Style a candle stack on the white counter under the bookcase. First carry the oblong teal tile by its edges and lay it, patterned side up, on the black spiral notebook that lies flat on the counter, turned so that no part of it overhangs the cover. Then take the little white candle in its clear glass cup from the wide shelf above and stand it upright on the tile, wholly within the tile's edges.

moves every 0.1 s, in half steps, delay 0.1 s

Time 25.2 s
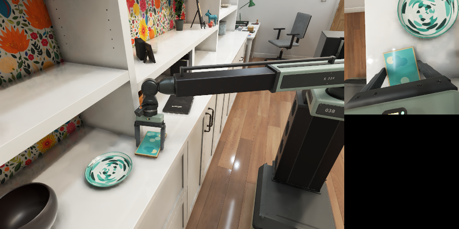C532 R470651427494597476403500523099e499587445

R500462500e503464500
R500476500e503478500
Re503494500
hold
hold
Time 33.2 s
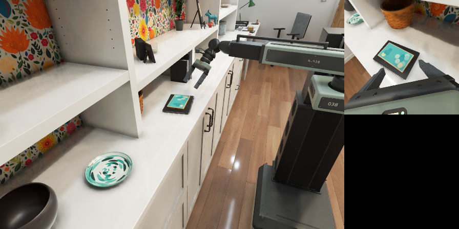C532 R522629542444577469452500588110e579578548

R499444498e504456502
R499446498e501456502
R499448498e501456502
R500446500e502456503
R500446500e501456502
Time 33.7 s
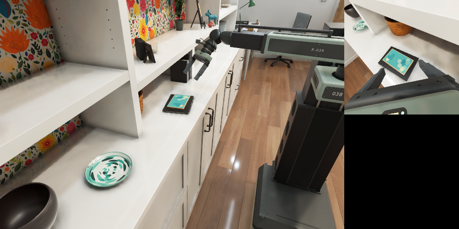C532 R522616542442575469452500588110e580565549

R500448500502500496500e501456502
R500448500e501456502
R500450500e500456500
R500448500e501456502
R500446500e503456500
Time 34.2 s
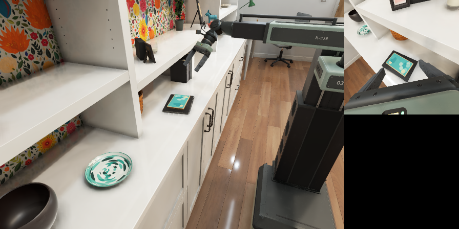C532 R522603542442575468452500588110e580553549

R500450500e500456500
R500448500e500456500
R499448498e502456499
R500448500e500456500
R500450500e500456500
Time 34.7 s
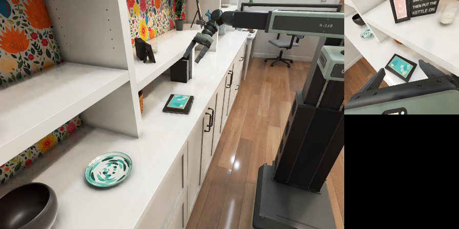C532 R522591542442575468452500588110e580540549

R500456500e496456498
R499466498e495460496
R499478498e498476497
hold
hold
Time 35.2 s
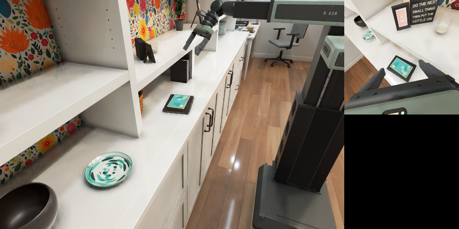C532 R521581542444577469452500588110e579530548

hold
hold
R487498513500506500482
R468498527501514502500
R449500542501524502500
R437500552500530500500
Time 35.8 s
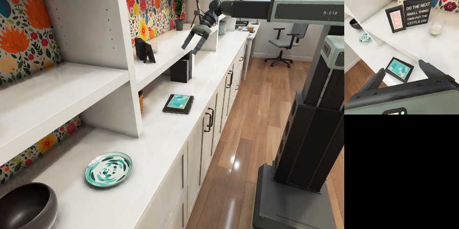C532 R517581546441576473458500591107e577530549

R429500558500532500500
R426500561500532500500
R425498556501532502500
R423498550501532502500
R424498542501528502500
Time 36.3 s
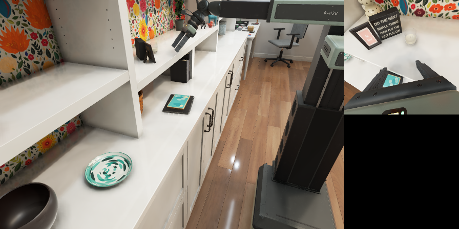C532 R498581562436577491486500599092e563530554

R426498535501524502500
R434498523501518502500
R444498513500514500500
R459498506500510500500
R472498504
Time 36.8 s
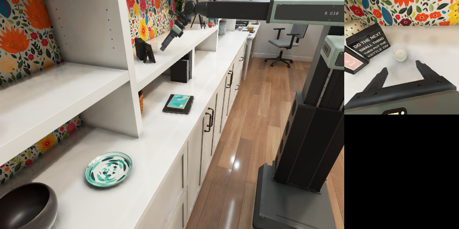C532 R480581569436577502504501600092e546530554

hold
hold
R500498500
hold
R497500500
R487504500502502496500
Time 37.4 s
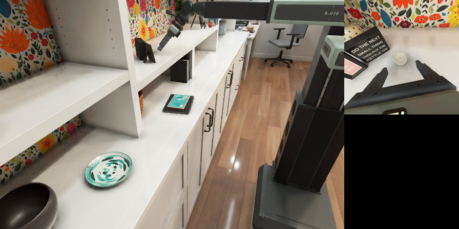C532 R478581569436576503505500600092e542530554

R474510502502502493500
R461512502501500492500
R457512503498500491500
R462510504499500493500
R473506501501500494500
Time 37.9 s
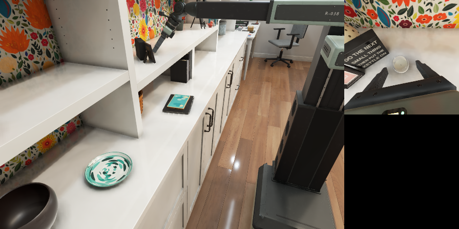C532 R469583570441580504506500600092e532530555

R486502498
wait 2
R500500500500500500460
R500500500500500500460
R500500500500500500460
hold
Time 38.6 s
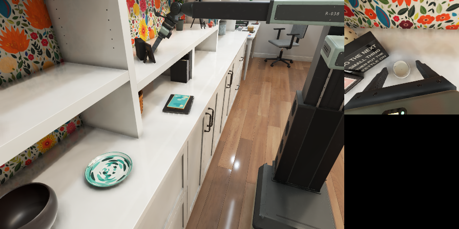C532 R467584570442581504506499600092e527530555

R500498500500500500460
R500498500500500500485
hold
R500500500
hold
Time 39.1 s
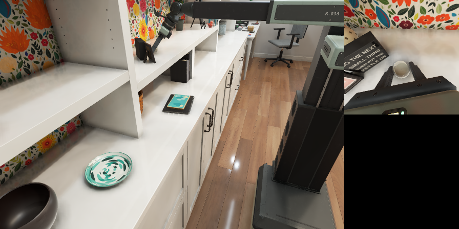C532 R467584570442581504506499600047e527529555

hold
R500498500501500502500
R500494500501500504500
R500490500501500507500
R502486499500500510500
R502484499500500510500
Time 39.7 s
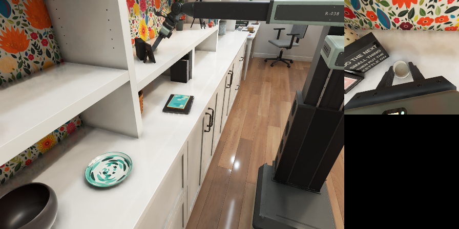C532 R467583570440580504506499600047e529530555

R503486500500500510500
R500490500
R500494500500500503500
R500498500
hold
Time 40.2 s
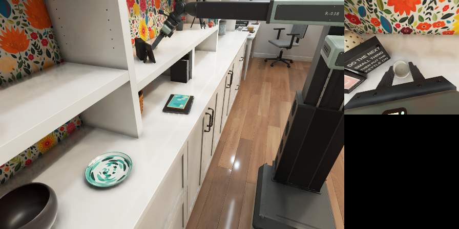C532 R467580570435576504506499600047e532530555

hold
R513500497
R531500494
R550498483
R562498469
R568500447499502498500
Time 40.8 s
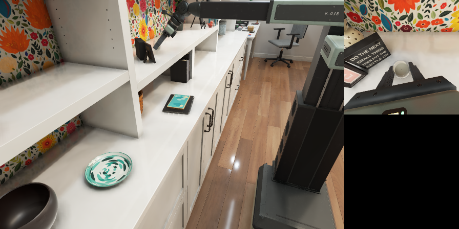C532 R473580568434575504506500600047e538530553

R566500428
R560500418499502498500
R555502411500502500500
R550502408500504500500
R549502406
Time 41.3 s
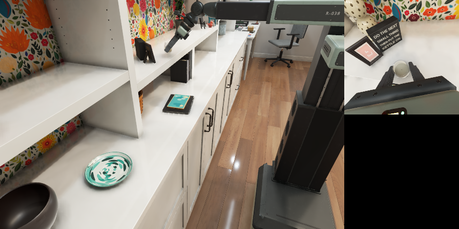C532 R490580549435575505508500600047e556529535

R545500414499502498500
R538500425499502498500
R530500441
R522500457
R511500479
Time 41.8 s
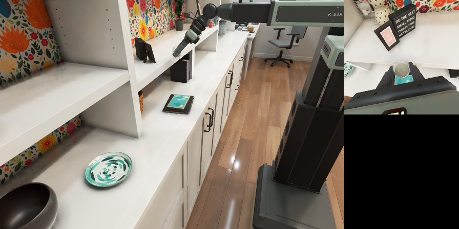C532 R501580528435575507511500599047e567530514

hold
hold
R500498500500502500500
hold
hold
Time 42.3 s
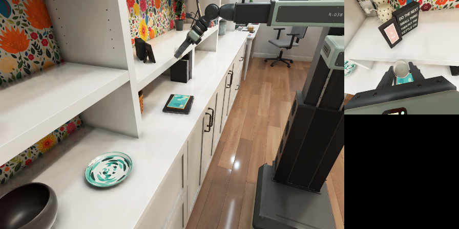C532 R502580525435576507511500599047e569530512

hold
R500504500
R500512500e500512500
R500524500e500524500
R500534500e500534500
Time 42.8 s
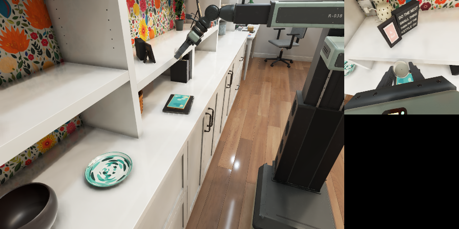C532 R502582525435576507511500599047e569531512

R502542499e498540501
R502550499e496544501
R500558500e491546502
R500556500e491544502
R500552500e497544500
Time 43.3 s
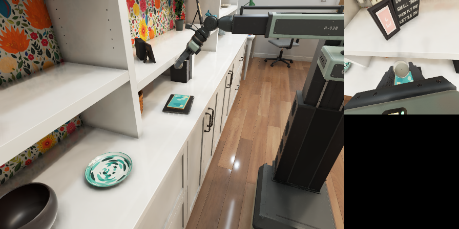C532 R502594525436577507511500599047e568542512

R500552500e498544501
R500550500e498544501
R500550500e500544500
R500550500e500544500
R500550500e498544501
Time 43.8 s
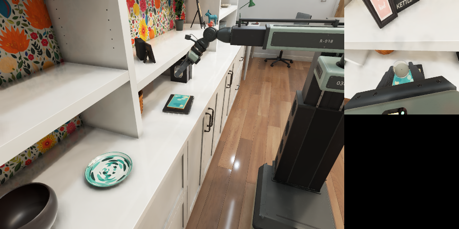C532 R502607525436577507511500599047e568554512

R500554500e497544500
R500552500e498544501
R500550500e500544500
R502552499e500544500
R502550499e500544500
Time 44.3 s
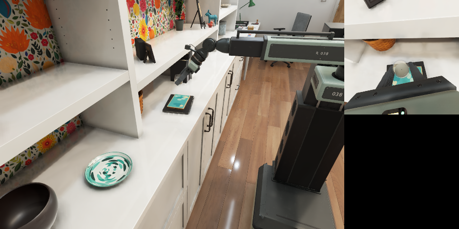C532 R502619525436577507511500599047e568567512

R500550500e500544500
R500550500e498544501
R500550500e498544501
R500552500e498544501
R500548500e500544500
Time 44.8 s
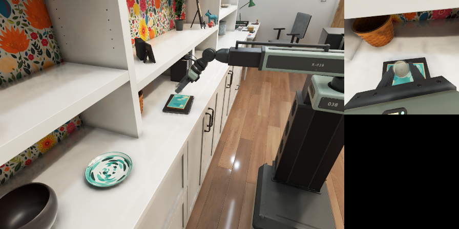C532 R502632525436577507511500599047e568579512

R500542500e504544499
R500532500e507538499
R500520500e503522500
hold
hold
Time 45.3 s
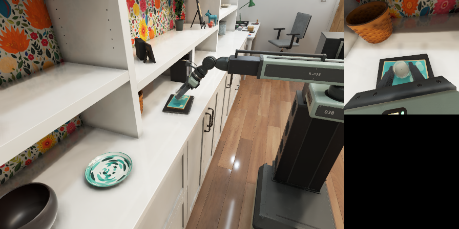C532 R502640525435576507511500599047e569590512

hold
hold
R502504499500500497500
R502508499499498496500
R502510499499498493500
R502512499498500491500
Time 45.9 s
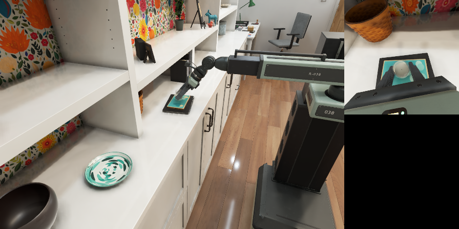C532 R502641525437577507511500599047e568589512

R502512499498500491500
R503512500499500493500
R503508500499500493500
R500506500
R499502498500500497500
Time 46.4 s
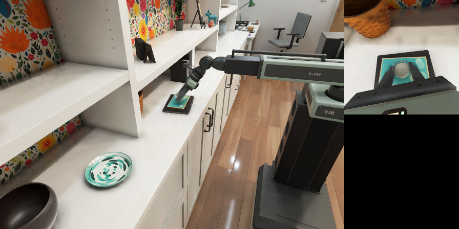C532 R503644525442581506511500599047e565590512

hold
R500502500
hold
R500500500500500500500
hold
hold
hold
R500500500500500500528
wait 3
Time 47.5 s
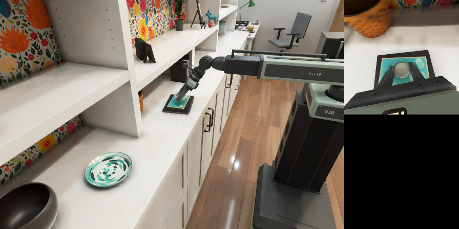C532 R503644525443582506511500599047e564589512

hold
hold
R500500500500500500535
R509496498498500501500
R520494497498500504500
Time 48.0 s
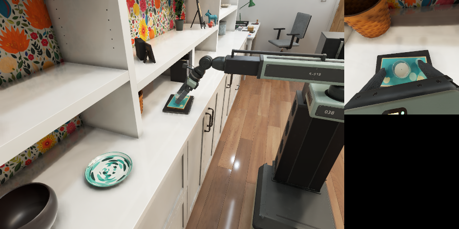C532 R503644525443582506511500599110e564589512

R538490496501500507500
R552488495500500510500
R563488494500500510500
R569490494501500507500
R569490494502500506500
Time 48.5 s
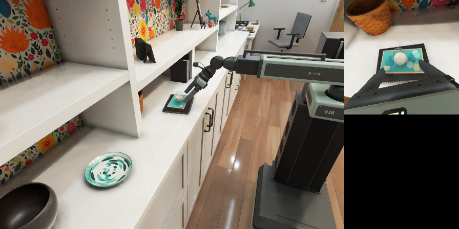C532 R516641524437577506511501599110e578589511

R568492493501500504500
R556496494
R540498496
R522500498500500500500
hold
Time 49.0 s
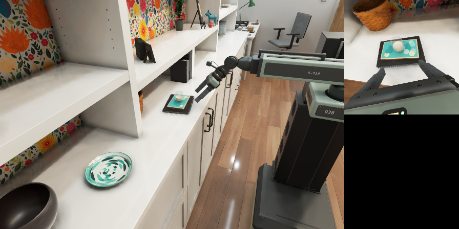C532 R530640522435575507511500599110e596589508

hold
hold
hold
hold
hold
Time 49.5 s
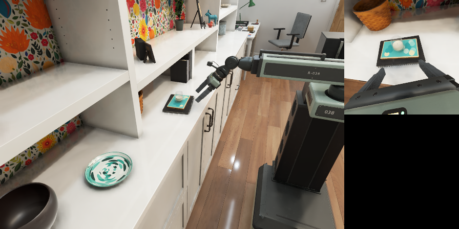C532 R530640522435575507511500599110e597589508

hold
hold
hold
hold
hold
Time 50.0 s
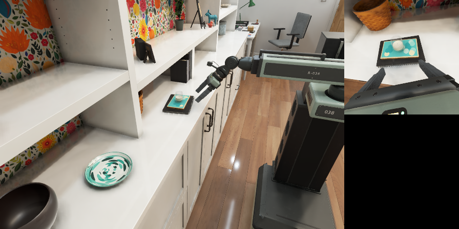C532 R530640522435575507511500599110e597589508

done
